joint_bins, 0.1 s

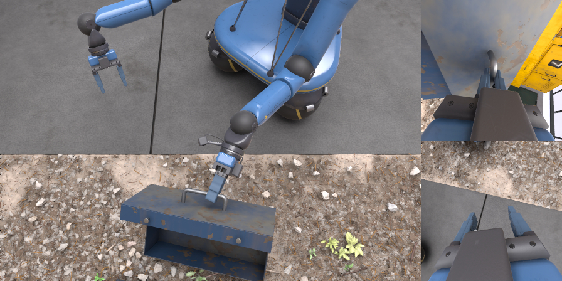R joints 14 44 49 34 -89 -82, 704 -245 305, 20 53 -83, 93 -36 -1, 72. L joints 5 25 81 -20 -40 109, 773 330 389, 87 30 -39, 38 11 92, 12. Torso joints 82. Camera 1003 543 1267, -35 -34 -87, -70 71 1

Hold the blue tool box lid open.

128 128 128 128 128 128 195 128 124 133 128 127 128 0 128
